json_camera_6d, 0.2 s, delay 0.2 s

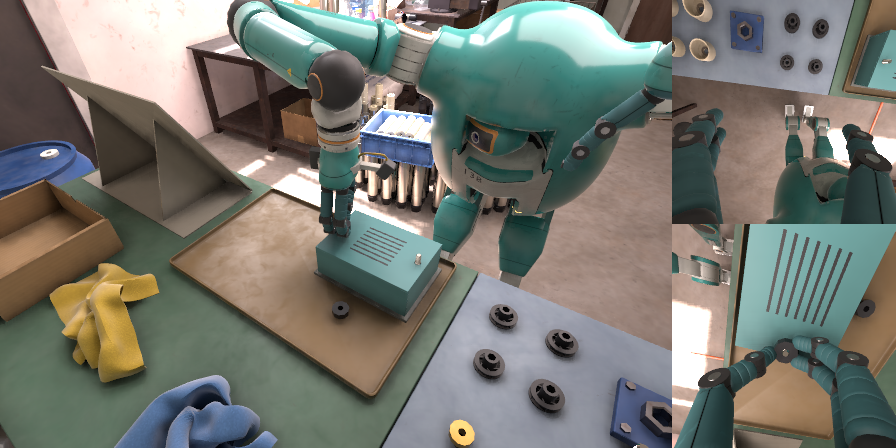R 11 -4 617, 4 76 65, -31 62 -72, 15, tips 0 -16 144, 12 17 146, -12 14 145. L 352 -56 412, 4 77 64, -85 -30 42, 126, tips 0 75 145, 12 -74 147, -12 -74 147. Base. Camera 477, -5 -77 -64
{"right": {"position": [0.011, -0.004, 0.617], "rotation": [0.950, 0.168, -0.261, -0.308, 0.624, -0.718], "gripper": 0.015, "thumb": [0.000, -0.016, 0.144], "index": [0.012, 0.017, 0.146], "middle": [-0.012, 0.014, 0.145]}, "left": {"position": [0.352, -0.056, 0.412], "rotation": [-0.521, 0.564, -0.640, -0.852, -0.305, 0.425], "gripper": 0.126, "thumb": [0.000, 0.075, 0.145], "index": [0.012, -0.074, 0.147], "middle": [-0.012, -0.074, 0.147]}, "base": [0.000, 0.000, 0.000]}

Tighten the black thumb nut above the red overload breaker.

{"right": {"position": [0.012, -0.004, 0.614], "rotation": [0.327, 0.597, -0.732, -0.944, 0.242, -0.225], "gripper": 0.001, "thumb": [0.000, 0.012, 0.127], "index": [0.012, -0.008, 0.134], "middle": [-0.012, -0.007, 0.135]}, "left": {"position": [0.352, -0.056, 0.412], "rotation": [-0.521, 0.564, -0.641, -0.853, -0.305, 0.424], "gripper": 0.126, "thumb": [0.000, 0.075, 0.145], "index": [0.012, -0.074, 0.147], "middle": [-0.012, -0.074, 0.147]}, "base": [0.000, 0.000, 0.000]}
